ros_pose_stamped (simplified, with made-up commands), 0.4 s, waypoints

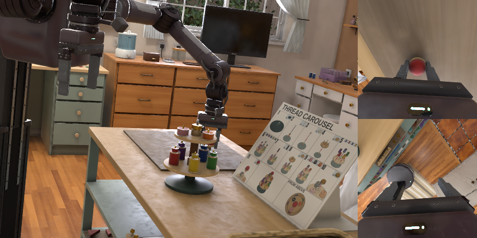R 366 -353 339, -1 0 -100, 0 -100 0, 110. L 454 521 32, 0 0 -100, -93 -38 0, 42. Base. Camera 914 -1335 542, -30 93 -22, 94 33 13
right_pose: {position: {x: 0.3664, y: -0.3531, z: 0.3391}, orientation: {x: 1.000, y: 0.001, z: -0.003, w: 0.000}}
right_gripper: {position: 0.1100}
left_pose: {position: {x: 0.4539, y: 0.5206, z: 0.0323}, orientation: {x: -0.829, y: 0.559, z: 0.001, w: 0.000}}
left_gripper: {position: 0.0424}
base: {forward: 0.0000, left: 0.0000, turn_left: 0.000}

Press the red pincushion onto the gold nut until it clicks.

right_pose: {position: {x: 0.3658, y: -0.3534, z: 0.3390}, orientation: {x: 1.000, y: 0.000, z: -0.003, w: -0.001}}
left_pose: {position: {x: 0.4726, y: 0.3923, z: 0.1222}, orientation: {x: -0.829, y: 0.559, z: 0.001, w: 0.000}}
left_gripper: {position: 0.0326}
